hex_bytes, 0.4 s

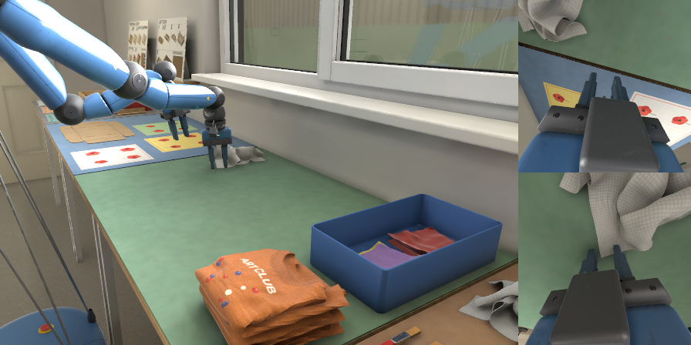R -135 414 1328, 5 100 2, 98 -6 20, 32. L -278 337 1434, 16 98 11, -83 19 -53, 30. Base. Camera 1209, 0 32 95, 100 0 0

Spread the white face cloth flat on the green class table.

80480381D8007E57FEB7F800800800800800800AE3800800800
